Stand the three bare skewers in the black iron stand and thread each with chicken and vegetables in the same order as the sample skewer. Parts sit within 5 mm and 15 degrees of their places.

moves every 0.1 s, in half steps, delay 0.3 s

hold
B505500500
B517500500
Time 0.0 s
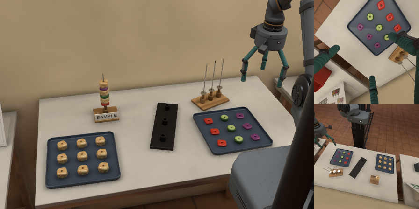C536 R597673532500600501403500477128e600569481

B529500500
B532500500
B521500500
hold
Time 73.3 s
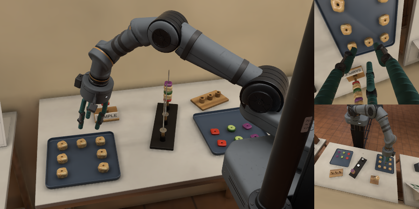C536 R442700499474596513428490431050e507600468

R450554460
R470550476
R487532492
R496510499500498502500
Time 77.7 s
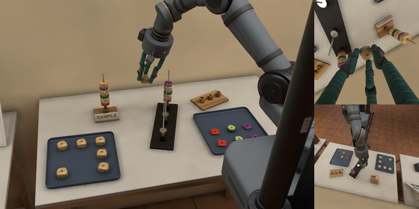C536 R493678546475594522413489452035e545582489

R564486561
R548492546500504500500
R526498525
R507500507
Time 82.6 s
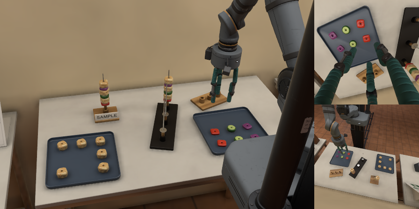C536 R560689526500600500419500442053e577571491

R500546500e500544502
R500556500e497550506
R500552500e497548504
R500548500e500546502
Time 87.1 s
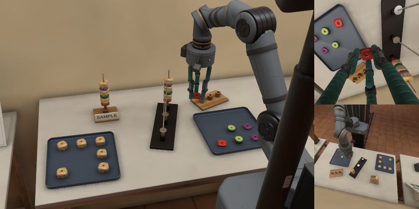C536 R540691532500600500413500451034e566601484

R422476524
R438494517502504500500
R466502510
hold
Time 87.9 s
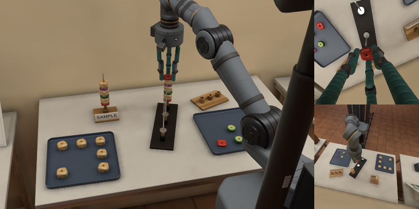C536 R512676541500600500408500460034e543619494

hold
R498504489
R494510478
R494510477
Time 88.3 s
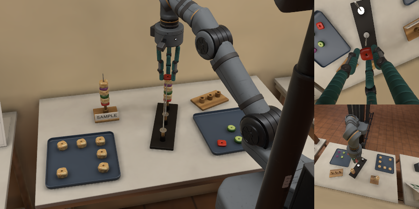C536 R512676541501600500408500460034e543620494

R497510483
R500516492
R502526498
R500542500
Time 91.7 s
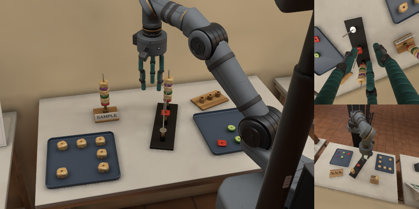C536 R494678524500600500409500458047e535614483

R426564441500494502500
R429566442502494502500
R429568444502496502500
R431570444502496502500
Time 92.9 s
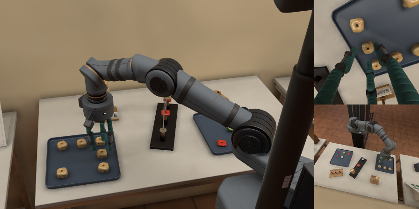C536 R454718491501600501413501451050e506635466

R500514502
R499528504502500502500
R500534502
R500530500
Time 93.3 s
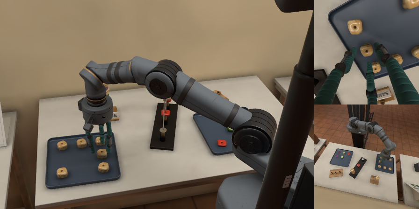C536 R453720490500600501413500450050e506635466

R500520500500502500500
R500512502500502500478
hold
R500502500500498500500
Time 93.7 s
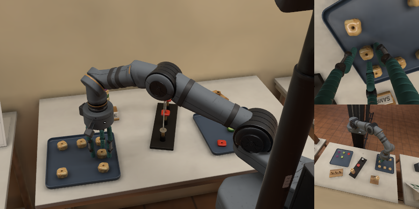C536 R453727490499600502413500451050e506638467

hold
hold
hold
R502472500500500500491
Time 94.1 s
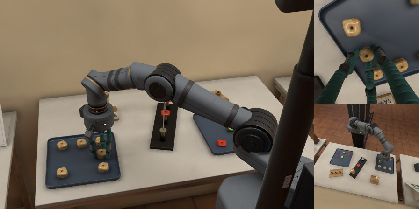C536 R453728491499600501413500451037e505639467

R506442503
R521418516e525460509
R541414532498502500504
R558418550498504500500
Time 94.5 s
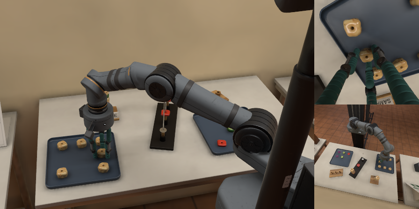C536 R453727491499600502413500450035e506637467

R568428560498506498500
R572434560
R574436561500504498500
R574436563500504498500
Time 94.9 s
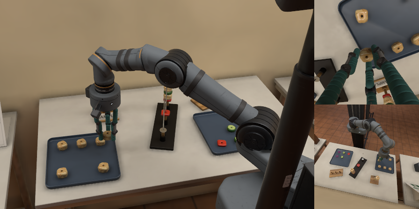C536 R460709497498600502413499452034e514627470

R574436563498506498500
R574438563
R575440565500504500500
R577444565500504500500
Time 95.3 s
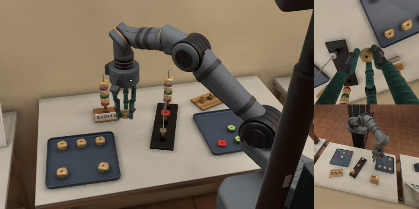C536 R476695510498600502411499454035e526618476

R579450568500506498500
R578458570
R579468568500504498500
R570482560
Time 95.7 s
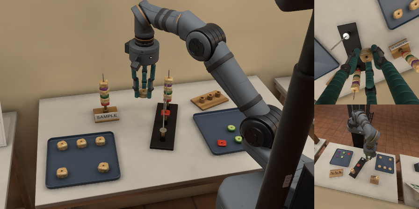C536 R490683522498600502410499457035e536613482

R556494547
R530502526
hold
hold
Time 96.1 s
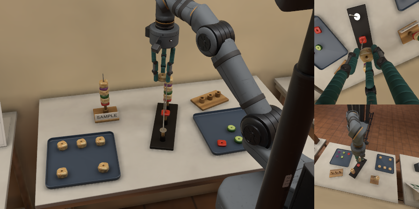C536 R507674536499600502408499460035e543615490

hold
R498504489
R496510479
R496512479
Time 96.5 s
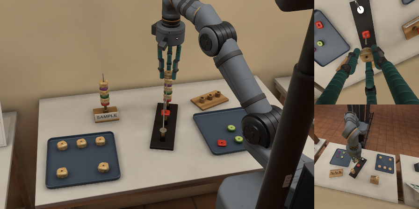C536 R512674541499600502408500460035e545616492

R495512483
R498518491
R500526498
R500542500
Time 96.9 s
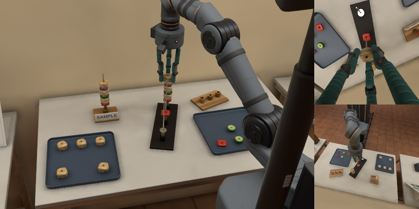C536 R512676538499600502408500460035e546612489

R500556502
R500572502
R498586500
R498594500
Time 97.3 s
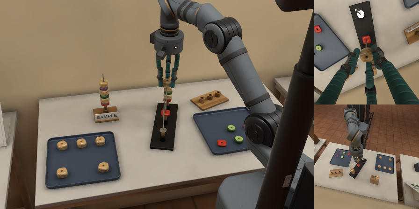C536 R511682536499600502408500460035e547611488

R500590500
R500570500
R500546500
R500522500
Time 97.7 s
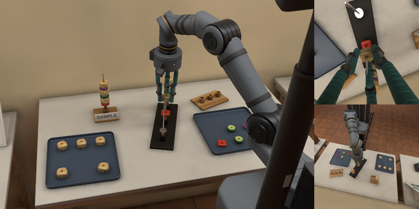C536 R511697536500600501408500460035e546614490

R500510500500500500512
hold
hold
R500500500
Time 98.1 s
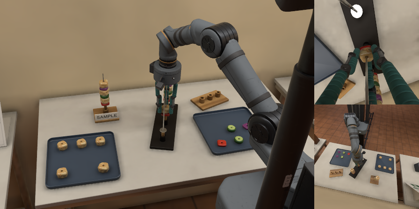C536 R511711537499600502408500460035e546617492

hold
hold
hold
hold
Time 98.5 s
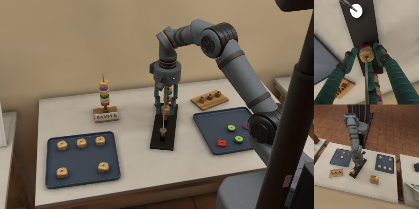C536 R511712537499600502408500460047e546617492

R500468500
R500436500
R500408500
R500398500
R502394500
R508398500
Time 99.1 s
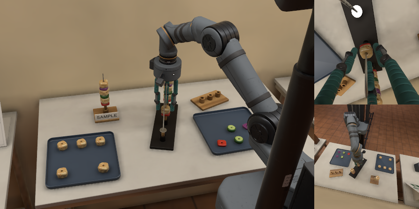C536 R511705537499600502408500460047e546615491

R533420498
R560450495
R587486494
R597516492496500499503
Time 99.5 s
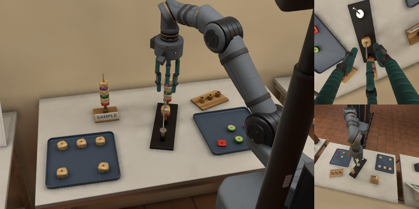C536 R511683537499600502408500460047e548610488

R600540490e575474490
R597552492
R593558491
R589560490
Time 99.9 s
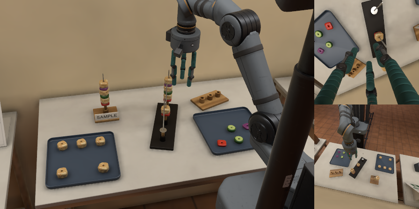C536 R525678535499600502408500460047e559603484

R587564492
R587568494
R585570494
R581572491498500498503
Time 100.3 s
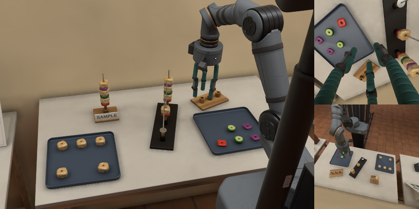C536 R547691533499600501408499460050e573599483

R575576492
R569578493
R552570495
R531556498
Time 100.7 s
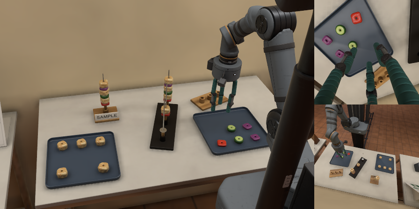C536 R566706532500600500408500460051e582600486

R513532498
hold
R500500500
hold
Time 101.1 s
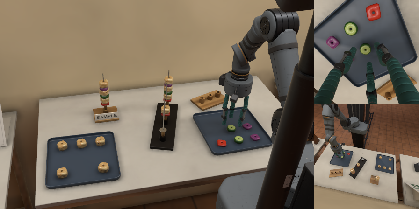C536 R577721531500600500408500460053e587604492

R500502500
R498512500
R498522500502500502500
R500526500
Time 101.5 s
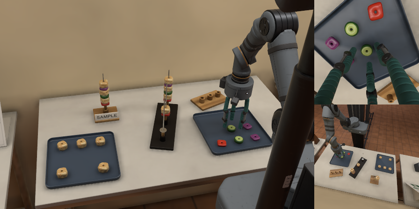C536 R577723530500600500408500460053e587605493

R502524500
R500518500500502500500
R498510500500504500475
R498504500500500500500
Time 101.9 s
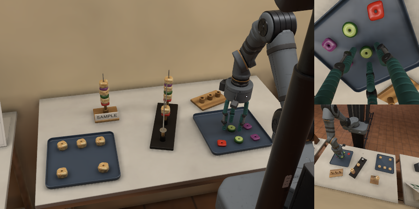C536 R577726530499600501408500460053e587606495

R500500500
hold
hold
hold
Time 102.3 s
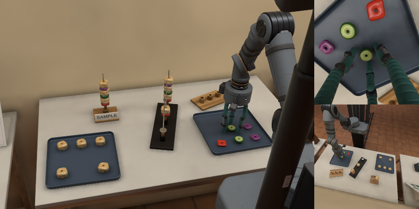C536 R577729530499600501408500461048e586608497

hold
hold
R500478500
R498452500
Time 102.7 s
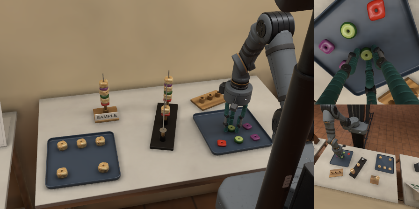C536 R577729531499600501408500460034e586608496

R484428501
R464416506
R443420510
R429428511
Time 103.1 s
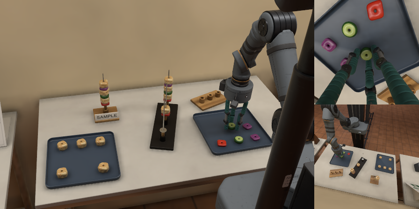C536 R577724531499600501408500460033e587605493

R420434514
R418434513
R418436513
R416438513
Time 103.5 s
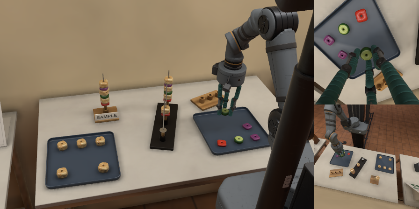C536 R568709532499600501408500460033e582600486

R414440512
R414442514
R412444516
R410450516
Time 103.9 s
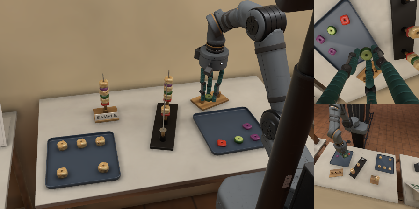C536 R549693535499600501408500460033e573600484

R406456515
R406464515
R418478513
R437490511
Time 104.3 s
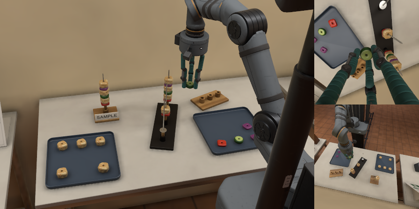C536 R531681538499600500408499460033e561605487

R466496508
R487500504
hold
hold
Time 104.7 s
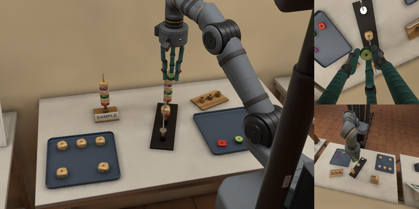C536 R514675540499600500408499460033e546616493

R498504491
R495510481
R498510479
R499510486500500500500
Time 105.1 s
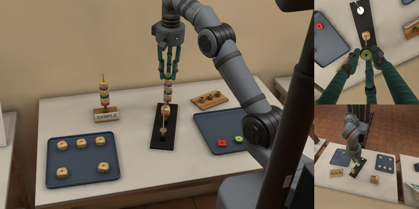C536 R512675541499600501408499460033e544618493

R499518494
R498528498
R498536500
R500544500
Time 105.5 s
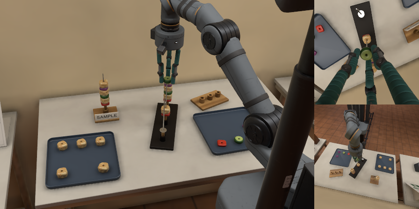C536 R512677537499600501408500460033e546613490

R500558500
R500570500
R500576502
R500572500
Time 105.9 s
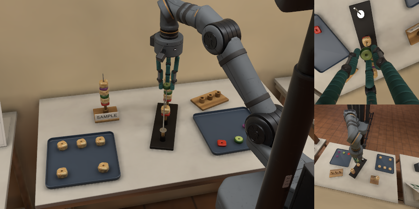C536 R511685537500600500408500460033e547613490

R500556500
R500536500
R500518500
R500510500500500500514
